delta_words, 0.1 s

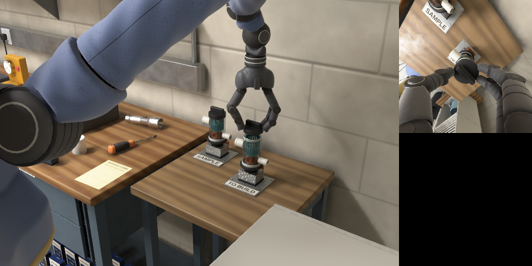R 149 525 1171, 0 100 -1, 100 0 4, 50, tips 0 -36 176, 15 35 178, -15 36 178. Camera 726, -1 43 90, 100 2 0

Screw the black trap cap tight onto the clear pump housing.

R left 1 down 6 near 1 tipaway 1 ccw 1 close 14t500515497i500490497m500489497
